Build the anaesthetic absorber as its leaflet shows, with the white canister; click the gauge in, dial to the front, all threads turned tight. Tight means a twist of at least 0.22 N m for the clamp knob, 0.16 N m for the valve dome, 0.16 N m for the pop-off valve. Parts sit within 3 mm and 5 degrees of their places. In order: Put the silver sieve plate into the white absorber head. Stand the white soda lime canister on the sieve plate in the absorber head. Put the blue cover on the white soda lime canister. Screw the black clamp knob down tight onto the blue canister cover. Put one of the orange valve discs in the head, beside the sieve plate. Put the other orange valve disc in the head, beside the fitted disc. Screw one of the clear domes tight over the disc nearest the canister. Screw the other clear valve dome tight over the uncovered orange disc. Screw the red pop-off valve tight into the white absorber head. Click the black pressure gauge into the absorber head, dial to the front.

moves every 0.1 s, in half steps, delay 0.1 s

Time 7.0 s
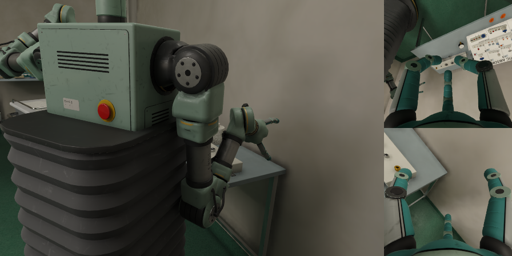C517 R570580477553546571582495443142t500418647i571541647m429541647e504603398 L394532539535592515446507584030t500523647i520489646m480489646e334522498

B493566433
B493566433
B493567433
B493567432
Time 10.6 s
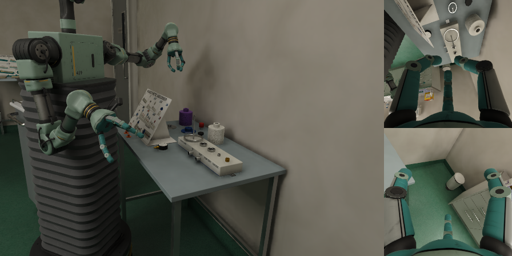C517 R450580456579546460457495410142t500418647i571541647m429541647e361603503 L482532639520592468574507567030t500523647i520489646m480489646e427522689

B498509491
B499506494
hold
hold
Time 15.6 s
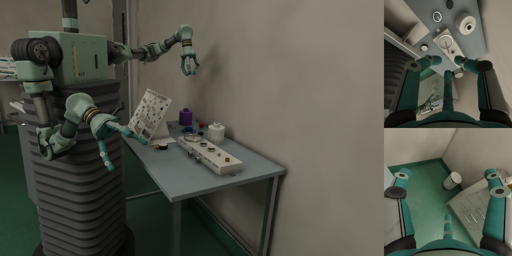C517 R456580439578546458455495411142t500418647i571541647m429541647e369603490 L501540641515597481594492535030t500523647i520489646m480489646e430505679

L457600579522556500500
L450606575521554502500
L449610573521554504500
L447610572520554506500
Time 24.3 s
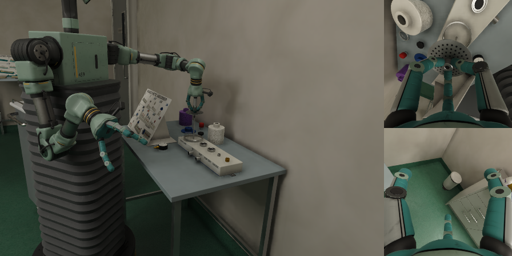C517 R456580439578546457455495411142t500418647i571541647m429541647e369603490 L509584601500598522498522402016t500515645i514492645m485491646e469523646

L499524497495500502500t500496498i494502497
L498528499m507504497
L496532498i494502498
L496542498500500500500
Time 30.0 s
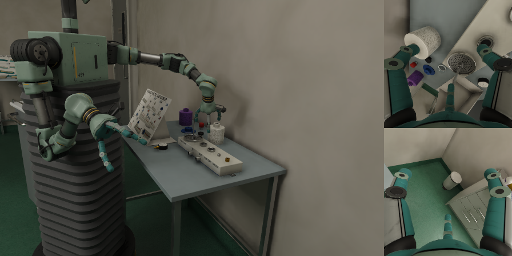C517 R456580439578546458455495411142t500418647i571541647m429541647e369603490 L532597594510592538501538407122t500569647i559466647m439467647e480522623

L551468562483506485500m502498500
L540472570483506485500m501500500
L529480578485504485500m500501500
L519484584485504485500
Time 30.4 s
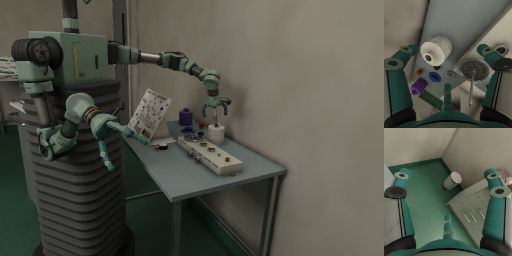C517 R456580439578546457455495411142t500418647i571541647m429541647e369603490 L540593605518594529501529404121t500569647i559466647m440465647e477520633

L513490588485504485500
L508494590487504486500
L505498581489504487500
L503500569489502490500
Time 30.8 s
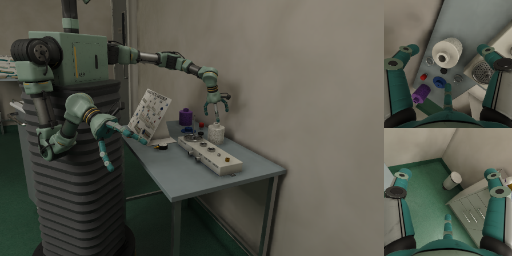C517 R456580439578546457455495411142t500418647i571541647m429541647e369603490 L542592617525594522501522403121t500569647i559466647m440466647e471521642

L502506553491502491500
L500516538
L500522522
L498524512499500497500
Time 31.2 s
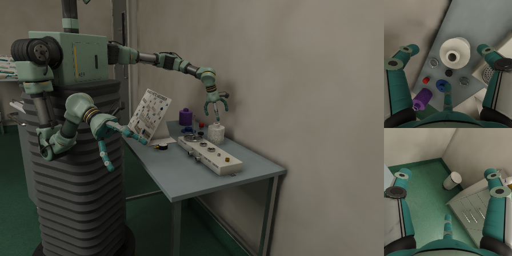C517 R456580439578546457455495411142t500418647i571541647m429541647e369603490 L543595626529594517501518402121t500569647i559466647m440466647e466523650

L497516505
hold
hold
hold
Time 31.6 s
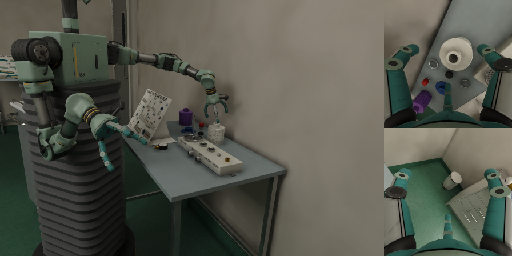C517 R456580439578546457455495411142t500418647i571541647m429541647e369603490 L543597627530594517501517402121t500569647i559466647m440466647e466524650

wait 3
L496516498
L497538496
L497560496
L499572497
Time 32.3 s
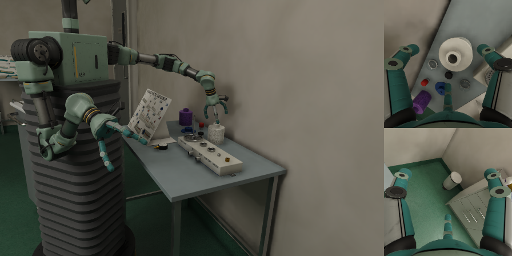C517 R456580439578546457455495411142t500418647i571541647m429541647e369603490 L543600627530594517501517402121t500569647i559466647m440466647e466525650

L498576499498500499500
L496578498
L496570500
L496558498
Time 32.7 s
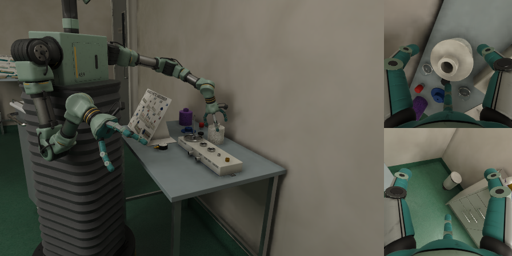C517 R456580439578546457455495411142t500418647i571541647m429541647e369603490 L543614627530594516501517401121t500569647i559466647m440466647e467533646

L496536498
hold
L496504498
Lt500496500i496502500m504502500
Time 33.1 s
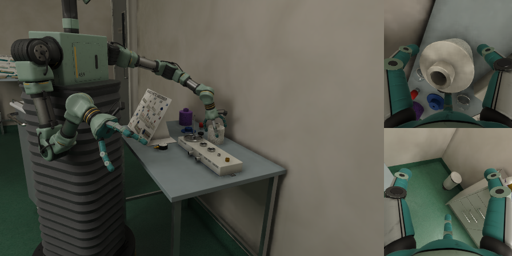C517 R456580439578546457455495411142t500418647i571541647m429541647e369603490 L543620627530594516501517401121t500569647i559466647m440466647e467535645

Lt500495500
Li496503500m504503500
Lt500497500i495503500m504503500
Lm505503500
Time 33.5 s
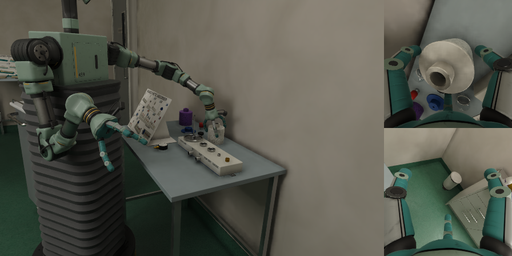C517 R456580439578546457455495411142t500418647i571541647m429541647e369603490 L543620627530594516501517401111t500564647i555469646m445468647e467535645

Lt500498500i495502500m505502500
Lt500497500i495503500m505502500
Lt500497500i499500500m505503500
Lt500496500m505503500
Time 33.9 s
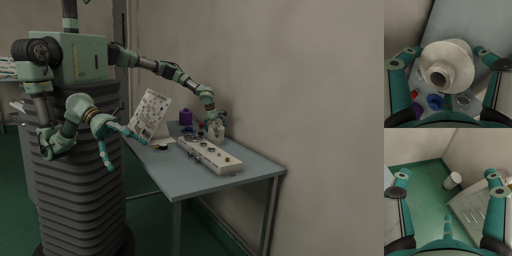C517 R456580439578546457455495411142t500418647i571541647m429541647e369603490 L543620627530594516501517401103t500561647i552470646m450471646e467535645

Lt500496500m505503500
Lt500496500m500500501
Lt500497500m499500500
Lt500497500
Lt500497500i493504501m508505500
Lt500488499i481512499m520512498
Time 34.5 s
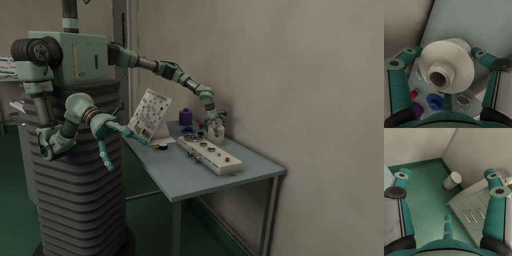C517 R456580439578546457455495411142t500418647i571541647m429541647e369603490 L543620627530594516501517401100t500557647i552469646m450471647e467535645

Lt500479498i470518496m530517495
Lt500477497i469518495m531518493
hold
Lm530517494
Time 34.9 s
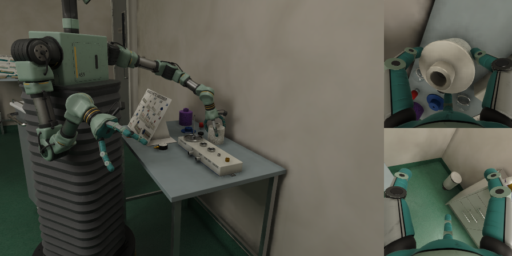C517 R456580439578546457455495411142t500418647i571541647m429541647e369603490 L543620627530594516501516401095t500555646i550472647m453473647e467535645

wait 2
L496474498
L495450497500502500500
L488416492500506500500
L479390485500512500500
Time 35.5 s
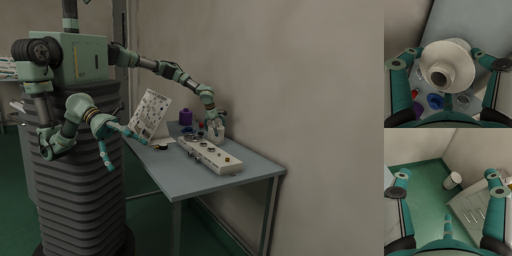C517 R456580439578546457455495411142t500418647i571541647m429541647e369603490 L543617627530594516500516401095t500556646i549471647m453474647e467533647

L466370478500518500500
L457364473500522500500
L455362470500526500500
L453364469500526500500
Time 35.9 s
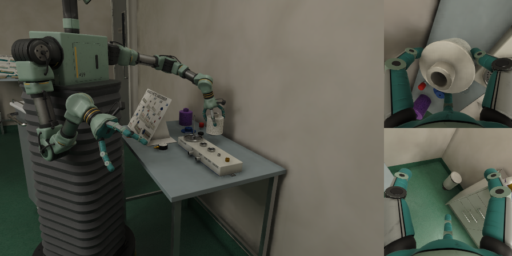C517 R456580439578546457455495411142t500418647i571541647m429541647e369603490 L539601624531594513493516402095t500556646i549471647m453474647e464525652

L454364467500528500500
L454366467499526502500
L452370466499526502500
L449378464500526500500
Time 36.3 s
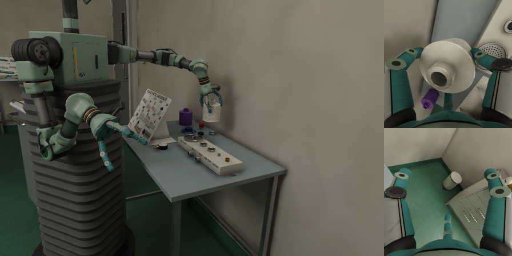C517 R456580439578546457455495411142t500418647i571541647m429541647e369603490 L533581619532594509478516404095t500556646i549471647m453474647e459516658

L442396459500526500500i471517495m531515494
L434418454501526498500
L423444444500524500500
L414466440501524498500
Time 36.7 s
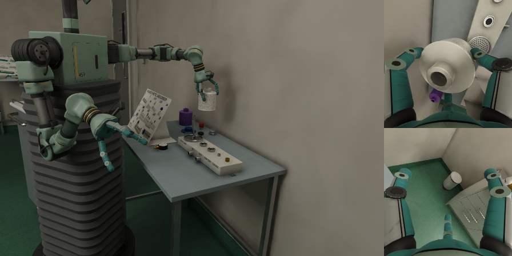C517 R456580439578546457455495411142t500418647i571541647m429541647e369603490 L523563612533594503463516409095t500555646i549472647m453473647e456510662

L418486442500520500500
L429500450501516498500
L450516465500510500500
L468526479500506500500
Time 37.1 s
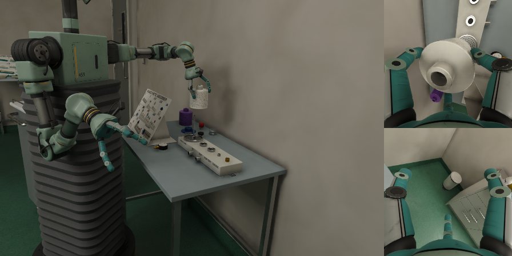C517 R456580439578546457455495411142t500418647i571541647m429541647e369603490 L511562603534594500453517413095t500556646i549472647m453473647e455510663

L483520489
L491510495
hold
hold
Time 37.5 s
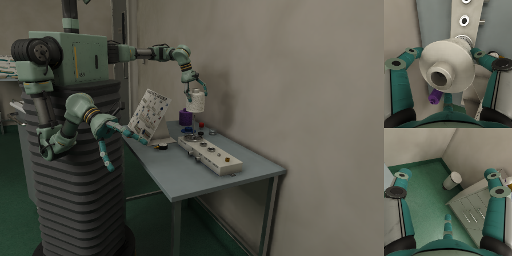C517 R456580439578546457455495411142t500418647i571541647m429541647e369603490 L509566601534594500452517414095t500555646i549472647m453473647e455511663

hold
hold
hold
L496508498
L496522498499500502500
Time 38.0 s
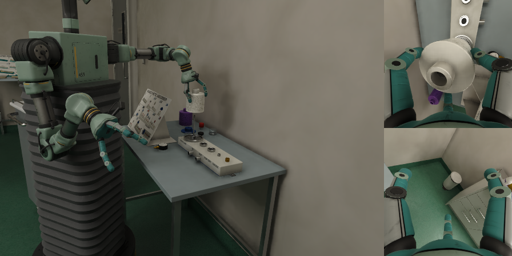C517 R456580439578546457455495411142t500418647i571541647m429541647e369603490 L509566601534594499452517414095t500555646i549472647m453473647e455512663

L496534498
L496540498
L495550497
L496562498
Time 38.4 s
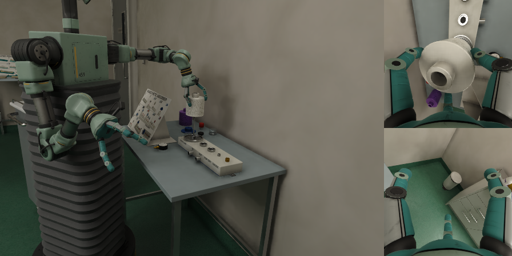C517 R456580439578546457455495411142t500418647i571541647m429541647e369603490 L509574601533594499451516414095t500555646i549472647m453473647e455514663

L496574498
L496582500
L494588499
L494588499
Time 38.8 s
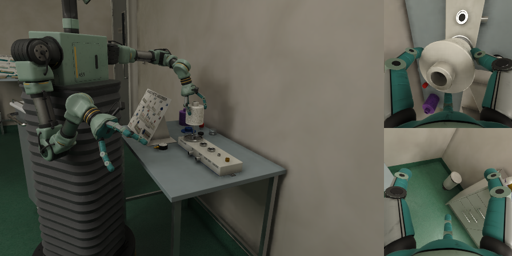C517 R456580439578546457455495411142t500418647i571541647m429541647e369603490 L509585601533594499451516414095t500555646i549472647m453473647e455518662

L495582497
L496570498
L496556498
L496542500
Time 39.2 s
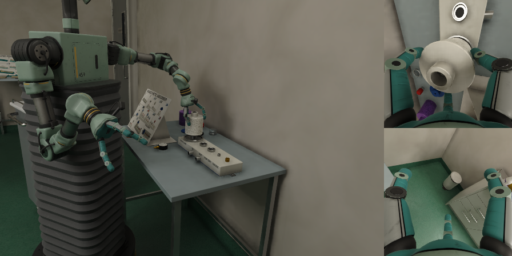C517 R456580439578546457455495411142t500418647i571541647m429541647e369603490 L509599601533594499451516414095t500555646i549472647m453473647e456523661

L496532500
L496526498
L496516498
hold
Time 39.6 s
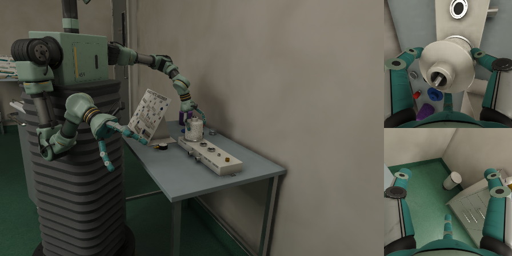C517 R456580439578546457455495411142t500418647i571541647m429541647e369603490 L509607601533594499451516414095t500556646i549472647m453473647e457527659

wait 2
L496498500t500483499i478513497m524512496
Lt500494500i492504500m508504500
Lt500501500i501500500m499500500
Lt500502500i501499500m498499500
Lt500503500i502499500m497499500
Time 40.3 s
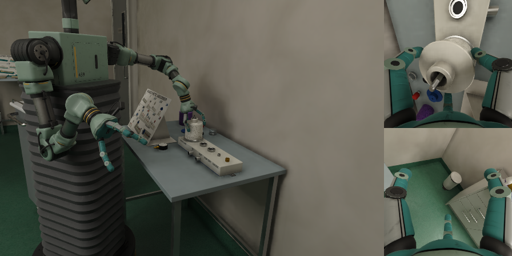C517 R456580439578546457455495411142t500418647i571541647m429541647e369603490 L509607601533594499451516414099t500558647i552470647m452472647e457527659

Lt500504500i503498500m497498500
Lt500510500i509495500m491495500
L498496499t500508500i508495500m492495500
Li503498500
hold
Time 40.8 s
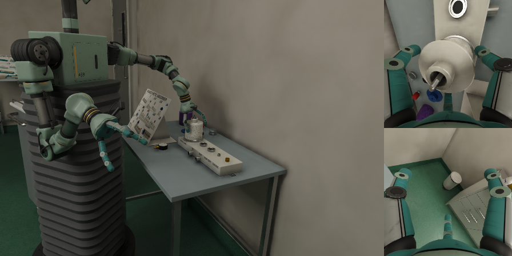C517 R456580439578546457455495411142t500418647i571541647m429541647e369603490 L509607601533594499451516414118t500567647i560466647m443468647e457527659

hold
L496478498
L496454498
L496422498
L496398498
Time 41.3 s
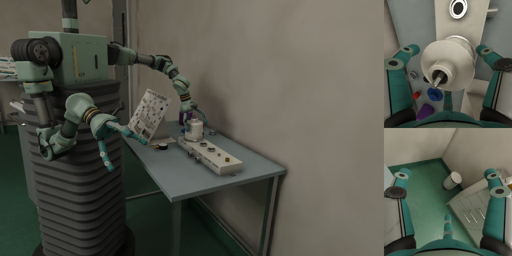C517 R456580439578546457455495411142t500418647i571541647m429541647e369603490 L509603601533594499451516414118t500567647i559466647m442467647e456525660

L498386499
L497384501500498500500t500497500i499500500m501500500
L495404513498492504500t500489500i491505500m508505500
L494434529495482506500t500488500i490506500m510506500
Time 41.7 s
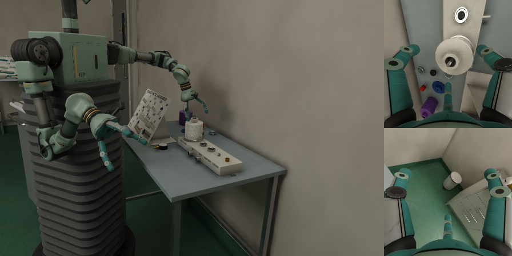C517 R456580439578546457455495411142t500418647i571541647m429541647e369603490 L509588601533594499452516414118t500567647i558466647m442467647e455520662

L491474556492468512500i490506500m510506500
L490508585490452515500t500495500i490506500m510505500
L488534611490438520500t500497500i490506500m510506500
L485548625488428523500t500496500i490506500m510506500
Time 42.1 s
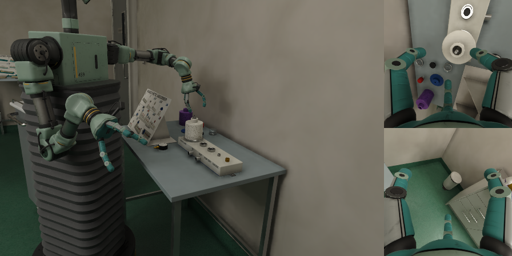C517 R456580439578546457455495411142t500418647i571541647m429541647e369603490 L508582609528596500464511407093t500555647i547473647m453473647e451517666

L485556629490422524500t500494500i496502500m504502500
L486560632493420523500t500492500i496502500m504502500
L486564632497420523500t500499500
L486568632500420522500t500494499i489506498m511507498
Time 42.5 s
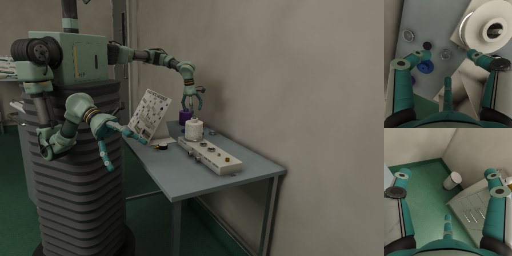C517 R456580439578546457455495411142t500418647i571541647m429541647e369603490 L506592632513599503509502400074t500547647i539478647m462478647e443518672

L485572629502418522500t500495500i498501500m501501500
L486574628505418521500t500495500
L485578625508418520500e522518484
L486578623510420519500t500499500
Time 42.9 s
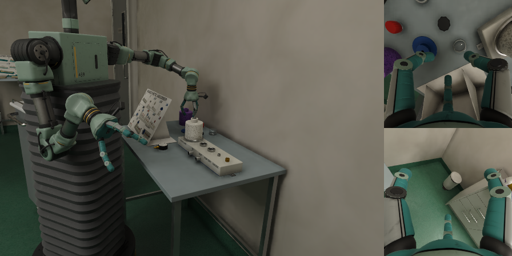C517 R456580439578546457455495411142t500418647i571541647m429541647e369603490 L503604653498600507551507414066t500543646i535480647m465480647e443520672

L487574613514428516500
L488568597513438514500
L490562571511454510500
L493556544509470505500
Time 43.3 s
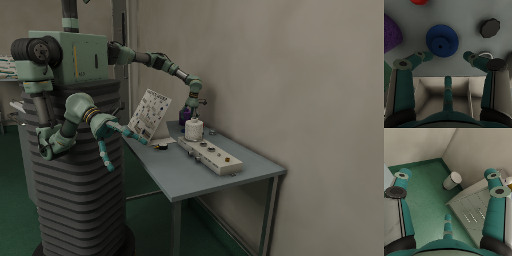C517 R456580439578546457455495411142t500418647i571541647m429541647e368603490 L501617671485598509579518441067t500542646i536479647m464479647e448525667

L495542522
hold
hold
L496500498500500500500
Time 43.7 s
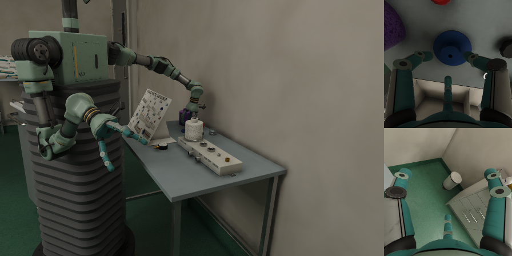C517 R456580439578546457455495411142t500418647i571541647m429541647e368603490 L501623675482598511584521450067t500542646i536479647m464479647e450529665

hold
hold
L498496499
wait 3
L499516497
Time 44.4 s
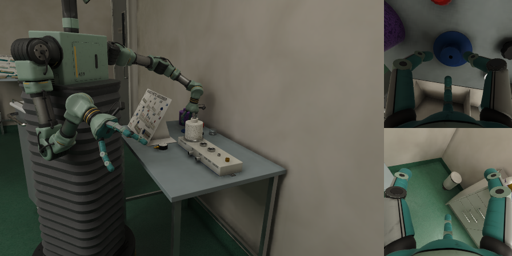C517 R456580439578546457455495411142t500418647i571541647m429541647e368603490 L501624675482598511584521450067t500542646i536479647m464479647e451529664

L499536497
L499548497
L498548499
L498532499
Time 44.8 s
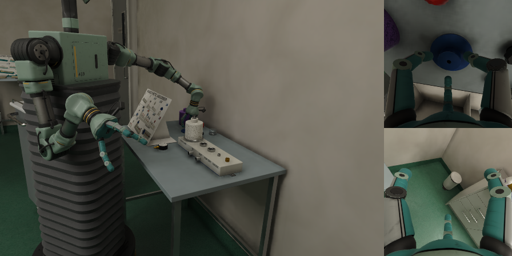C517 R456580439578546457455495411142t500418647i571541647m429541647e368603490 L501630675482598510584521450067t500542646i536479647m464479647e453534661

L496516498
hold
Lt500497501i496502500m504502500
Lt500496501m505503500
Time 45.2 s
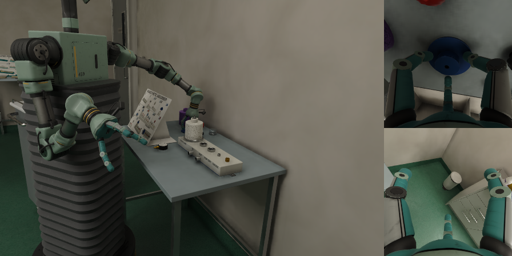C517 R456580439578546457455495411142t500418647i571541647m429541647e368603490 L501632675483598510584520450067t500541646i536479647m464479647e453535660

Li496503500
Lt500495500i495503500m505503500
Lt500495500i495503500m505503500
Lt500495500i495503500m505503500
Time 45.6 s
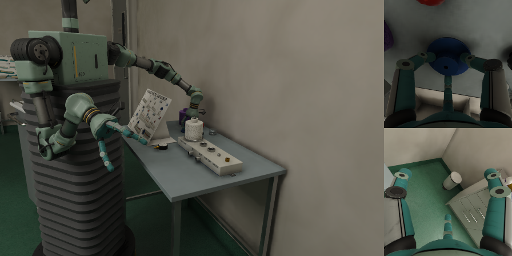C517 R456580439578546457455495411142t500418647i571541647m429541647e368603490 L501633675483598510584520449054t500535646i531482647m469482647e453535660

Lt500495500i499500500m501500500
L496498500t500496500
Lt500496500
Lt500499500i496502499m505503499
